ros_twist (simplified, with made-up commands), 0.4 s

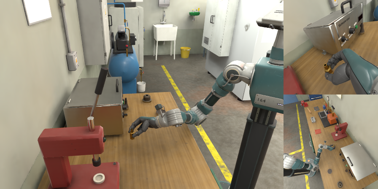R 480 -505 96, 75 -36 -56, -44 -90 -1, 16, tips 15 29 124, 24 60 126, 7 60 126, -10 43 56, -22 42 51. Camera 1119 14 709, -73 -53 -44, -58 81 -1

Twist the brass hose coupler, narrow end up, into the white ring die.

twist: {linear: {x: 0.237, y: 0.035, z: -0.002}, angular: {x: 0.01, y: 0.00, z: 0.55}}
gripper: {position: 0.002}
thumb: {thumb_x: 0.000, thumb_y: 0.000, thumb_z: 0.000}
index: {index_x: 0.000, index_y: 0.000, index_z: 0.000}
middle: {middle_x: 0.000, middle_y: 0.000, middle_z: 0.000}
ring: {ring_x: 0.000, ring_y: 0.000, ring_z: 0.000}
little: {little_x: 0.000, little_y: 0.000, little_z: 0.000}
